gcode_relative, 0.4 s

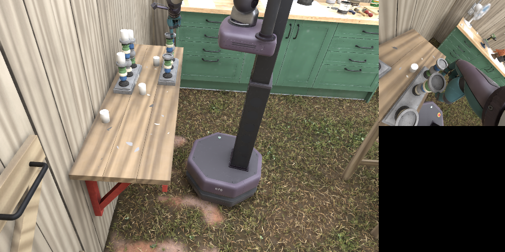R 443 -66 1049, 0 0 -100, 28 -96 0, 31, tips 10 15 124, 15 78 125, 6 45 63, -10 43 56, -22 42 51. Base. Camera -2 1367 1625, 16 -75 -64, -97 -25 6

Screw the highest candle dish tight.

G91 G1 X0.0 Y0.0 Z0.0 A0.0 B0.0 C0.0 S17.7
M100 (thumb) -11.4 -13.4 1.2
M100 (index) -0.6 19.2 3.8
